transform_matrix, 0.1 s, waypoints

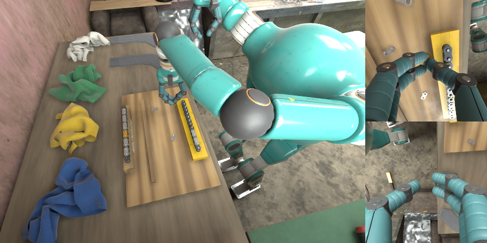R 289 -232 229, 0 0 -100, 99 -17 0, 18, tips 0 -18 145, 12 17 146, -12 17 147. L 452 -117 68, -3 1 -100, -93 38 3, 0, tips 0 7 145, 12 -6 147, -12 -6 147. Base. Camera 601 334 550, -23 -57 -79, -93 38 1
right matrix: 0.169 0.986 -0.001 0.289 0.986 -0.169 0.002 -0.232 0.002 -0.001 -1.000 0.229; gripper: 0.018; thumb: 0.000 -0.018 0.145; index: 0.012 0.017 0.146; middle: -0.012 0.017 0.147
left matrix: -0.378 -0.925 -0.027 0.452 -0.926 0.378 0.011 -0.117 0.000 0.029 -1.000 0.068; gripper: 0.000; thumb: 0.000 0.007 0.145; index: 0.012 -0.006 0.147; middle: -0.012 -0.006 0.147
base: 0.000 0.000 0.000

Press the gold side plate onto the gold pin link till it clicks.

right matrix: 0.169 0.986 0.006 0.289 0.986 -0.169 0.002 -0.231 0.003 0.005 -1.000 0.229
left matrix: -0.148 -0.989 -0.006 0.435 -0.989 0.148 -0.003 -0.013 0.004 0.006 -1.000 0.075; thumb: 0.000 0.001 0.143; index: 0.012 -0.002 0.145; middle: -0.012 -0.002 0.145
